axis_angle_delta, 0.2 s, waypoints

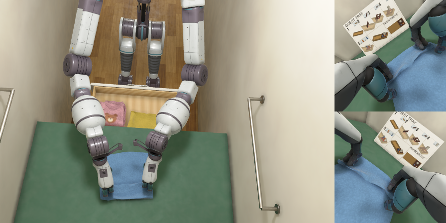R 862 -110 829, -1 0 -100, 98 19 -1, 36, tips 21 30 153, 30 86 155, 6 87 154. L 827 82 826, -2 0 -100, -100 3 2, 36, tips 22 -29 153, 30 -86 154, 6 -86 154. Base. Camera 1249 18 2385, -46 9 -88, -2 99 11

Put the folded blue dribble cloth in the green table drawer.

right position: -1.1 -0.2 -0.1; rotation: -0.03 1.00 0.01 0.4; gripper: 3.6; thumb: 0.0 0.0 0.0; index: 0.0 0.0 -0.1
left position: -1.0 -0.1 0.1; rotation: -0.14 0.99 0.01 1.0; thumb: 0.0 0.0 0.0; middle: 0.0 -0.1 0.0
base: 0.0 0.0 0.0
